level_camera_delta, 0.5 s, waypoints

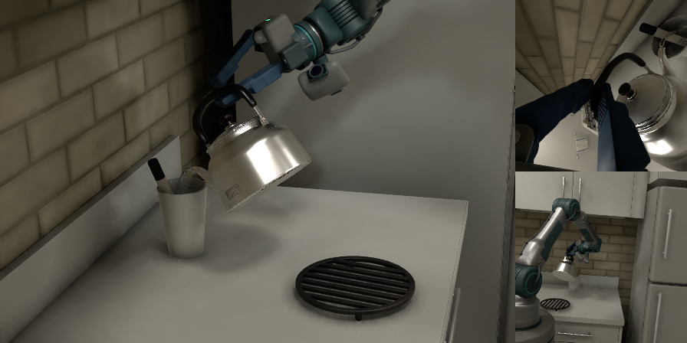R -63 337 1258, -78 38 -49, 43 90 1, 14. Camera 625, -1 34 94, 100 3 0

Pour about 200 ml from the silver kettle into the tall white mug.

R500499500500500499486
